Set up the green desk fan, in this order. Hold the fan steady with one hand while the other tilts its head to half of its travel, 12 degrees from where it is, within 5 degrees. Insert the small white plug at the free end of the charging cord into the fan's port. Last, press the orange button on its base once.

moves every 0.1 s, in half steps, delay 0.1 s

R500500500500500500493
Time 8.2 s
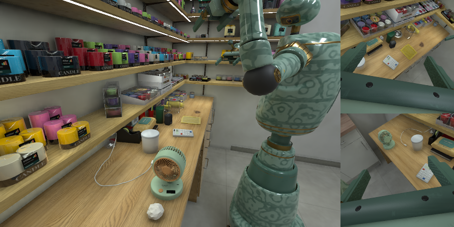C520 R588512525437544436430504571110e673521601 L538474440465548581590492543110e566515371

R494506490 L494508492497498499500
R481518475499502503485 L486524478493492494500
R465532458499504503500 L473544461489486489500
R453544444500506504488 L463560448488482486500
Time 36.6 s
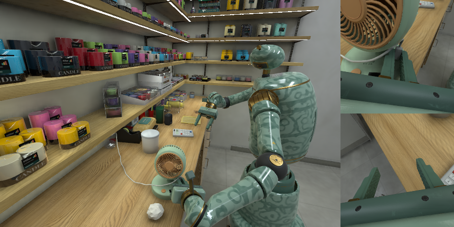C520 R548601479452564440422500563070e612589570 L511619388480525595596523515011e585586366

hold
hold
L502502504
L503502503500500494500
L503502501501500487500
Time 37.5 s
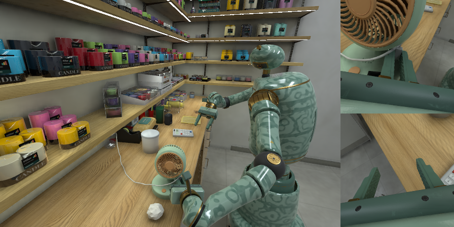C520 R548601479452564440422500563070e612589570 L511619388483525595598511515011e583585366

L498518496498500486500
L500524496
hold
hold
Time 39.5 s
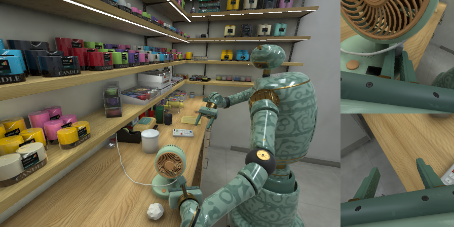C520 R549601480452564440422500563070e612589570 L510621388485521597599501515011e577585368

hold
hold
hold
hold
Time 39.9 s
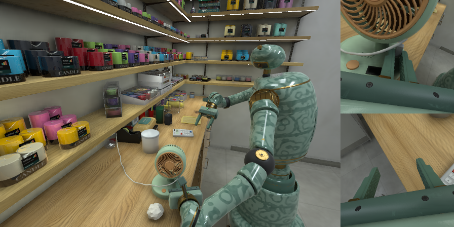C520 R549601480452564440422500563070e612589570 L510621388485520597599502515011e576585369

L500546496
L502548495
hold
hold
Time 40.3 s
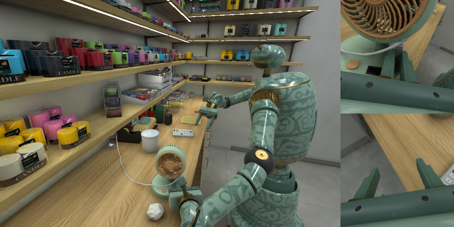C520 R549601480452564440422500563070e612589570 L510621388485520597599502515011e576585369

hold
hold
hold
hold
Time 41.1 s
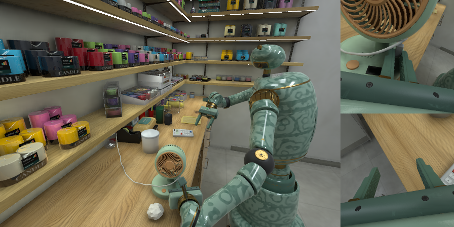C520 R549600480452564440422500563070e612589570 L510621388485520597599502515011e576585369

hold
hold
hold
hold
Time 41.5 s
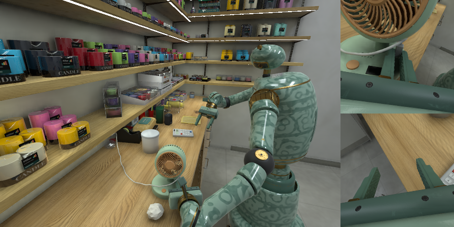C520 R549600480452564440422500563070e612589570 L510621388485520597599502515011e576585369

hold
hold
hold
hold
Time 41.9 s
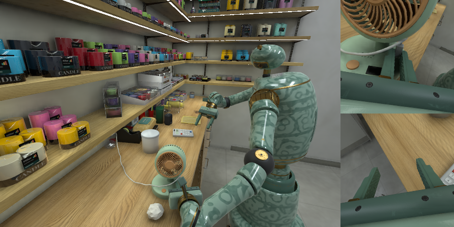C520 R549600480452564440422500563070e612589570 L510621388485520597599502515011e576585369

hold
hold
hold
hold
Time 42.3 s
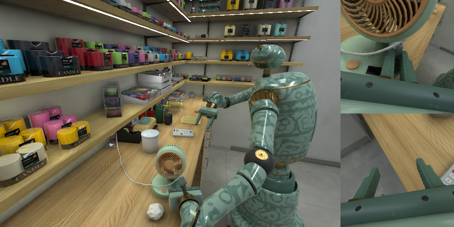C520 R549600480452564440422500563070e612589570 L510621388485520597599502515011e576585369

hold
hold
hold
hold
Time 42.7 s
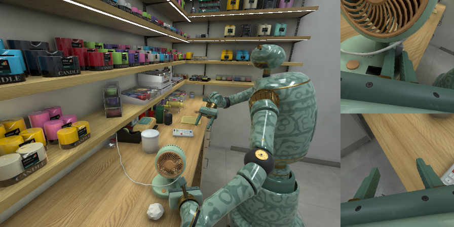C520 R549600480452564440422500563070e612589570 L510621388485520597599502515011e576585369

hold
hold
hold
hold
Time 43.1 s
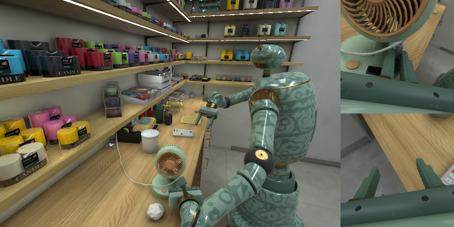C520 R549600480452564440422500563070e612589570 L510621388485520597599502515011e576585369

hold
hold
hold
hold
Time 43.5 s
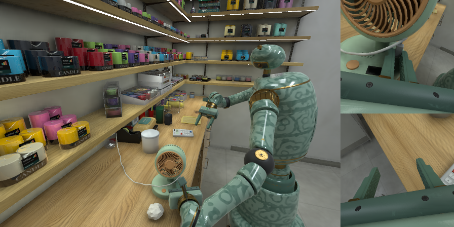C520 R549600480452564440422500563070e612589570 L510621388485520597599502515011e576585369

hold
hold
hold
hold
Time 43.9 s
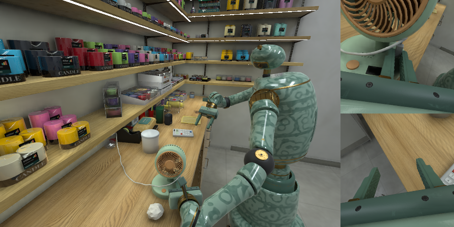C520 R549600480452564440422500563070e612589570 L510621388485520597599502515011e576585369

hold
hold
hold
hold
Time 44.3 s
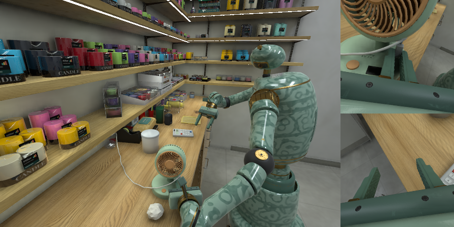C520 R549600480452564440422500563070e612589570 L510621388485520597599502515011e576585369

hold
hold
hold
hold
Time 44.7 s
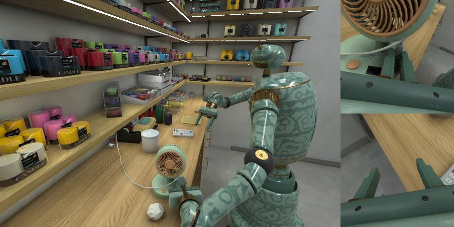C520 R549600480452564440422500563070e612589570 L510621388485520597599502515011e576585369

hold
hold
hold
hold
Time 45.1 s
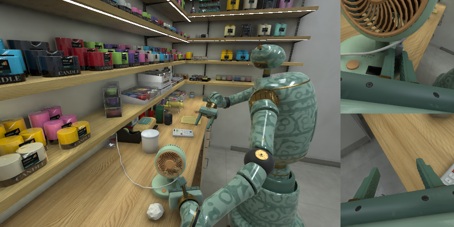C520 R549600480452564440422500563070e612589570 L510621388485520597599502515011e576585369

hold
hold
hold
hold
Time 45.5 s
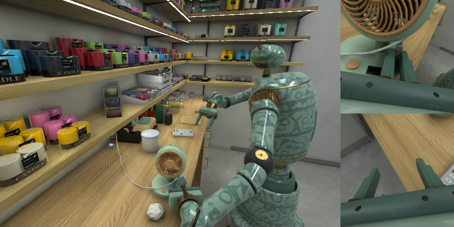C520 R549600480452564440422500563070e612589570 L510621388485520597599502515011e576585369

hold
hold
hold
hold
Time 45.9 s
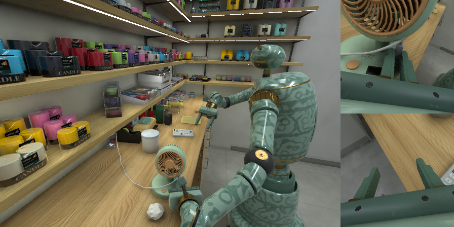C520 R549600480452564440422500563070e612589570 L510621388485520597599502515011e576585369

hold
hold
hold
L502548495
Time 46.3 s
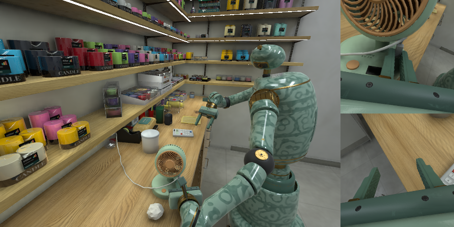C520 R549600480452564440422500563070e612589570 L510621388485520597599502515011e576585369

hold
hold
hold
hold
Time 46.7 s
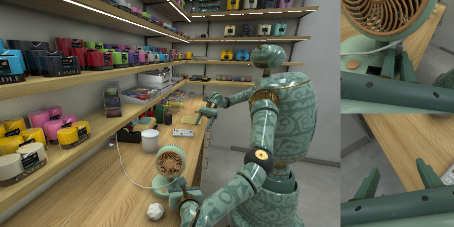C520 R549600480452564440422500563070e612589570 L510621388485520597599502515011e576585369

hold
hold
hold
L501530497
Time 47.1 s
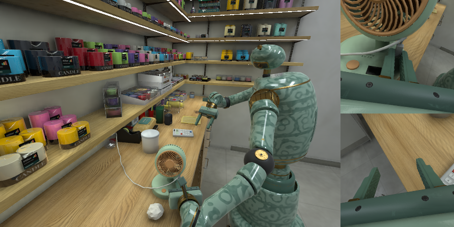C520 R549600480452564440422500563070e612589570 L510621388485520597599502515011e576585369

L501514502e525502487
L501504502
L501496502
hold
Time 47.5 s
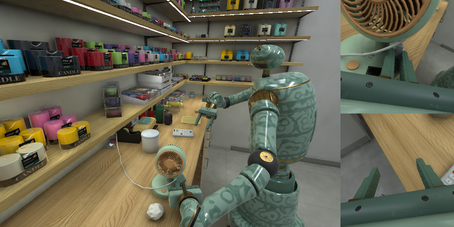C520 R548601479452564440422500563070e612590570 L510621388485525596599501515011e579585367

hold
hold
hold
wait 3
L502502499
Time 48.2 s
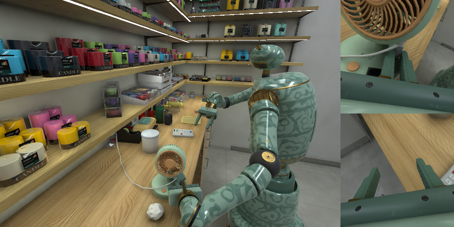C520 R548601479452564440422500563070e612589570 L510620388486526595599500515011e580585367

hold
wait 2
L502500499
L506498500499500503500
L513498501500500504500
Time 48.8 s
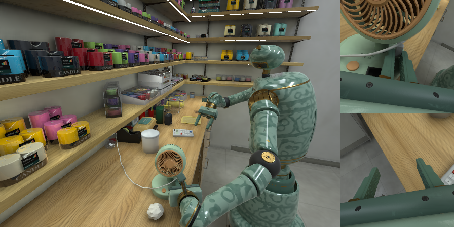C520 R548601479452564440422500563070e612589570 L510620388485526595599500515011e580585367

L520498501500500504500
L525496498
L528496495501500497500
L524496495502500495500
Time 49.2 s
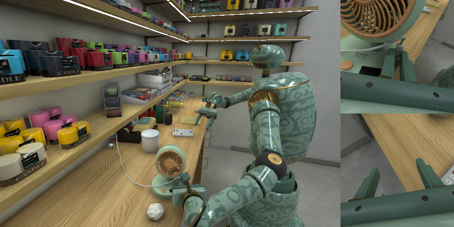C520 R548601479452564440422500563070e612589570 L513620388485526595599503515011e585585365

L516496496
L508498499501502497500
hold
hold
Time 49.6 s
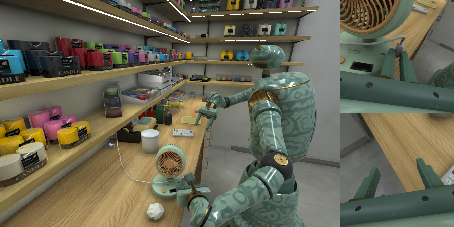C520 R548601479452564440422500563070e612589570 L517619387485526596599500515011e588585364

L502500499
L500498496499498498500
L493492477500494494500
L482486456498488486500
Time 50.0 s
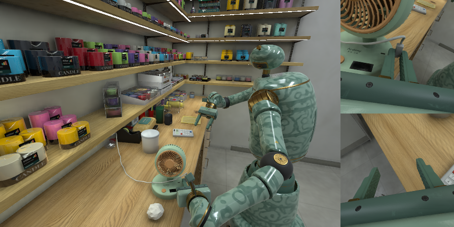C520 R548601479452564440422500563070e612589570 L517619386485526595599499515011e588585364

L470480443500482478500
L461476443497478473500
L456476456497474471500
L454478473496472474500
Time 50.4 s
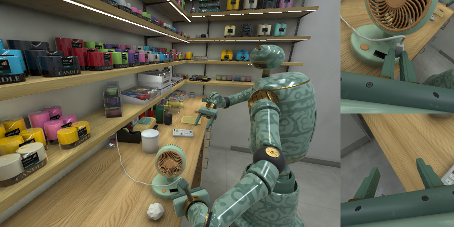C520 R548601479452564440422500563070e612589570 L510615375478530593594483528011e581579364

L454480484496470474500
L453480487496470474500
L455482486496470474500
L456482488496472474500
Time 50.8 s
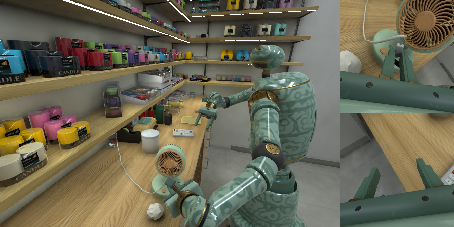C520 R548601479452564440422500563070e612589570 L501611371466538586582467547011e579576364

L458484492496472474500
L459484495496472474500
L461486501494470474500
L464486506493470473500e504500498
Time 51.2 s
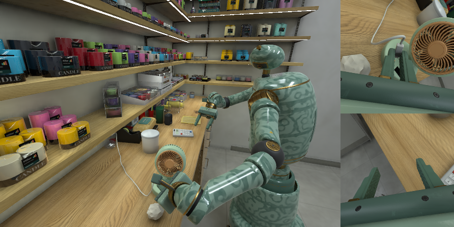C520 R548601479452564440422500563070e612589570 L493608370459546578565455561011e578573363

L465488510495470472500e497496499
L465488515494472474500
L468490522494472474500
L470490527493472473500
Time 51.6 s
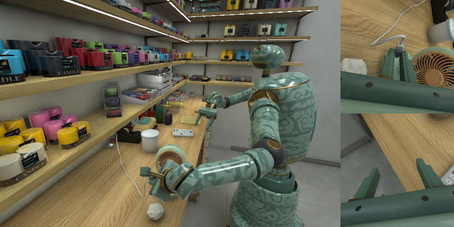C520 R548601479452564440422500563070e612589570 L485606372454558567541447574011e578572363

L472492531493472473500
L473492535491472473500
L475494539493472473500
L475492539493472473500
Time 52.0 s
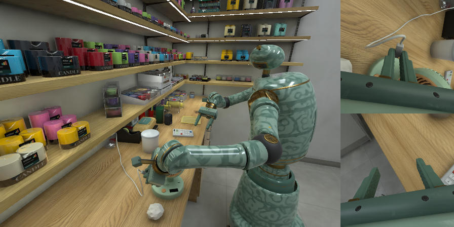C520 R548601479452564440422500563070e612589570 L478604379455572552511447584011e575568363

L475494539493472473500
L475492539492472475500
L477492538491472473500
L477492538493472473500
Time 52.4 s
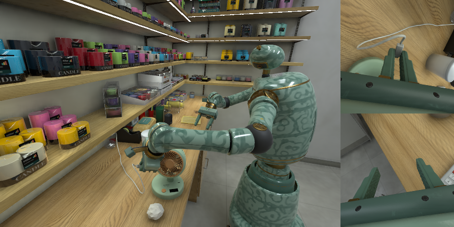C520 R548601479452564440422500563070e612589570 L473603387461583540484451586011e568560365

L479494539493472473500
L479494539493472473500
L484496539493472473500
L488498540492472475500
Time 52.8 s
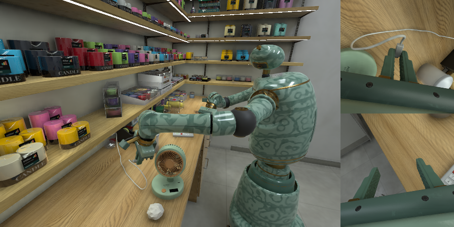C520 R548601479452564440422500563070e612589570 L468602396472592529458461582011e557549373

L493502542494472474500
L501504543496472476500
L506508545500470478500
L510512546503468481500
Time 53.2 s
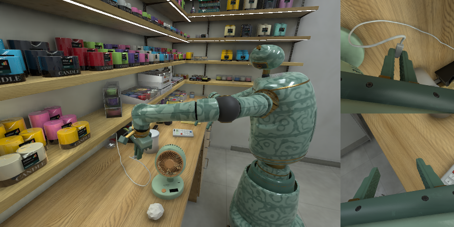C520 R548601479452564440422500563070e612589570 L467603405484597521436474572011e547542383

L515518548504466483500
L523522549504466483500
L527524549506466482500
L529524549505464481500
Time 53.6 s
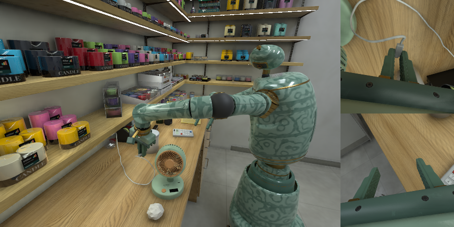C520 R548601479452564440422500563070e612589570 L469606414491597520419481556011e544540388

L527526549505464481500e492508512
L527526549506466482500e491508510
L529528549506466482500e491508510
L527528545504468483500e493512509
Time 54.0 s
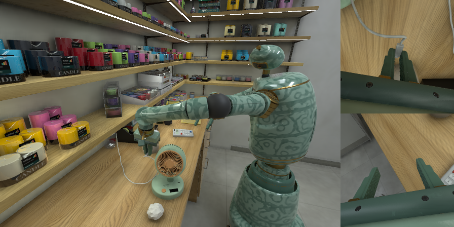C520 R548601479452564440422500563070e612590570 L475612424499597523406491533011e542542390

L521540535504476488500e491516510
L513554521503486492500e489514515
L506552508e490508517
L501540502e491506515
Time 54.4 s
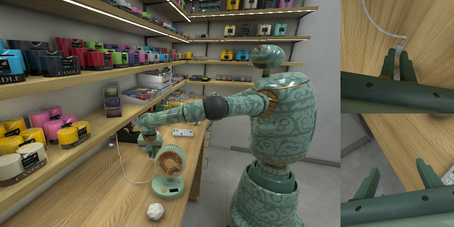C520 R548601479452564440422500563070e612589570 L479622432504597526401500515011e540544393

L502522499e497500508
Le497500503
hold
hold
hold
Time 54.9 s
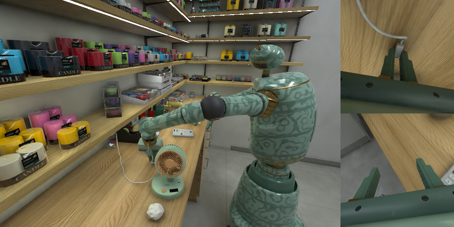C520 R548601479452564440422500563070e612589570 L479627432504597526401500515011e539545395

hold
L500496500
hold
L500496500
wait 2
L502506499
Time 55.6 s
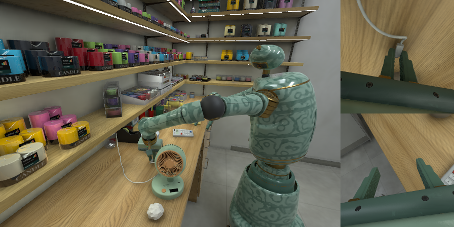C520 R548601479452564440422500563070e612589570 L479626432504597526401500515011e539545395

L502512499
L500514500
L500510500e497498508
Le498496505
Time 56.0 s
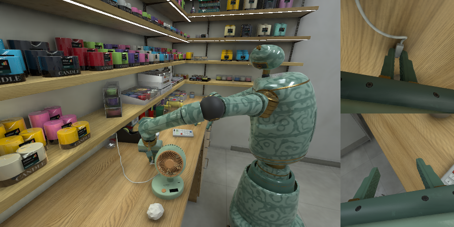C520 R548601479452564440422500563070e612589570 L479628432504597526401500516011e539545395

L502504499
hold
hold
L500500500
hold
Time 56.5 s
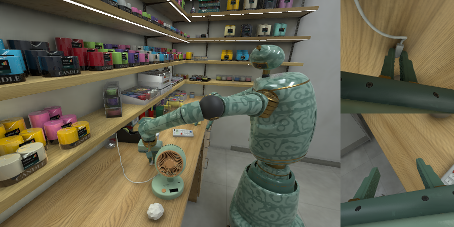C520 R548601479452564440422500563070e612590570 L479629432504596526401500516011e538545396

hold
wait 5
L502500499500500500510
L502500499500500500506
hold
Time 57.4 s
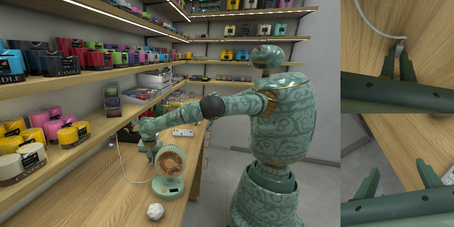C520 R548601479452564440422500563070e612590570 L479629432504597526401500516015e538545396

L503500501
hold
hold
L500500500
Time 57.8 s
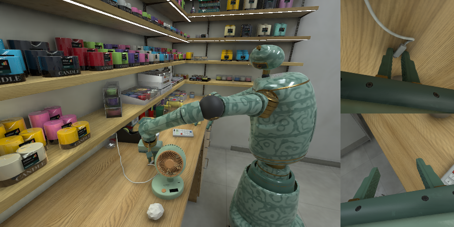C520 R548601479452564440422500563070e612590570 L479629432504597526401500516017e538545396

hold
hold
L502486499500500500515
L502470499498500501525
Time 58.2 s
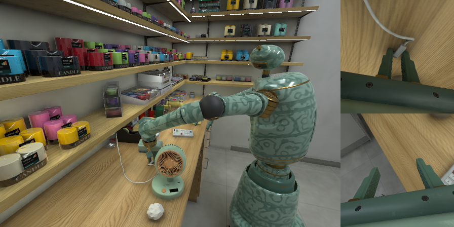C520 R548601479452564440422500563070e612590570 L479629432504597526401500516017e538545396

L502442499496502502500
L500422496494506502507
L501426491487514505500
L503444486478520509507
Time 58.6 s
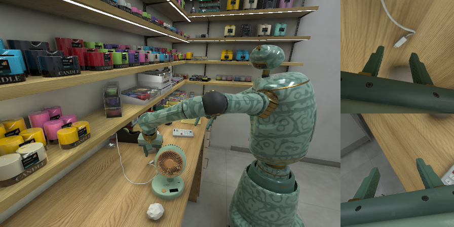C520 R548601479452564440422500563070e612590570 L479618432503597524402499517049e540539394

L504456483474524511500
L503458481472526511507
L503458481472526511500e508468503
L504456483472526510508e509468505
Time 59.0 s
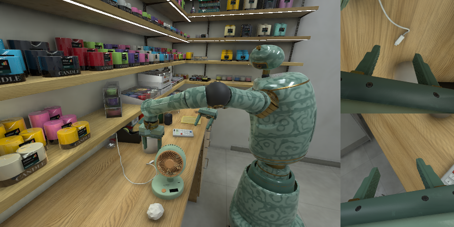C520 R548601479452564440422500563070e612590570 L479609429499600509405497531063e542531394

L504456483472526510500
L501456482472526511507
L503458481474526511500
L505460481474526511507
